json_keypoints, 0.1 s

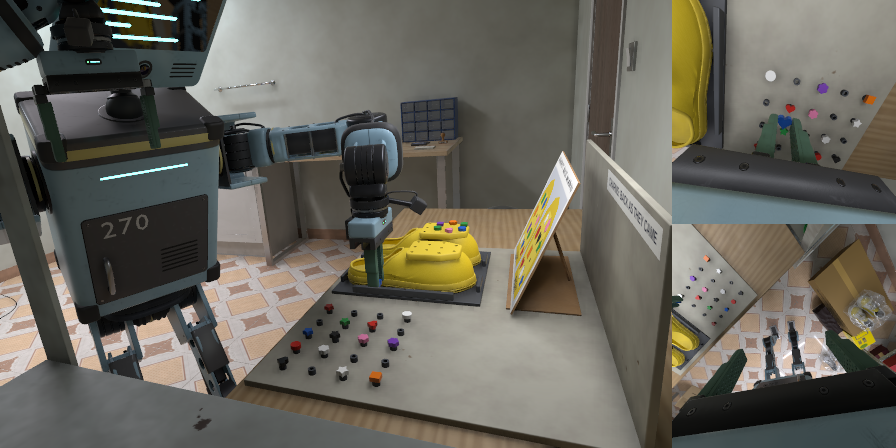R 419 -107 407, 0 0 -100, 0 -100 0, 110. L 531 262 116, 1 -1 -100, 48 -88 1, 18. Base. Camera 1091 -239 440, -77 58 -28, 62 78 -10
{"right": {"points": [418.4, -106.7, 527.3, 418.6, -41.6, 407.4, 418.6, -171.6, 407.3]}, "left": {"points": [529.9, 262.9, 235.9, 540.6, 245.1, 116.1, 522.1, 278.8, 115.6]}, "base": [0.0, 0.0, 0.000]}

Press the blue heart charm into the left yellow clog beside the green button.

{"right": {"points": [418.3, -106.7, 527.5, 418.7, -41.7, 407.5, 418.6, -171.7, 407.5]}, "left": {"points": [509.8, 309.3, 249.9, 515.5, 299.8, 130.0, 505.8, 317.3, 129.8]}}
